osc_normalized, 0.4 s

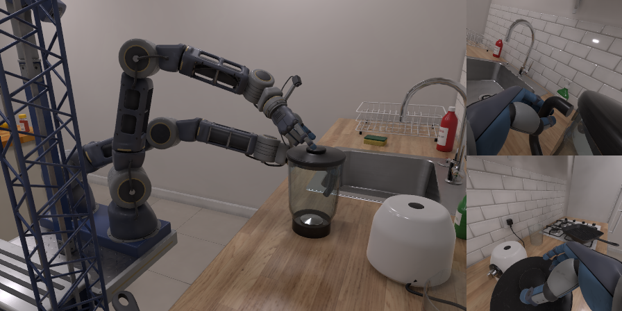R 321 -642 250, 20 -71 -67, -97 -26 -1, 44, tips 13 0 104, 13 77 106, 5 37 61, -8 34 54. L 428 -691 139, -53 -81 -26, -84 54 0, 1, tips 12 -32 104, 18 -44 104, 3 -46 104, -11 -51 102. Camera -488 -830 491, 85 43 -32, 44 -90 -2

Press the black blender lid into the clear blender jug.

[-0.021, 0.069, 0.092, 0.005, -0.004, -0.029, -0.07, -0.002, 0.007, 0.000, 0.000, 0.000, 0.000, 0.000, 0.000, 0.000, 0.000, 0.000, 0.000, 0.012, 0.012, -0.004, 0.010, -0.001, 0.026, 1.00, 0.009, 0.001, 0.004, 0.000, 0.000, 0.000, 0.000, -0.012, 0.002, 0.000, 0.000, 0.000]
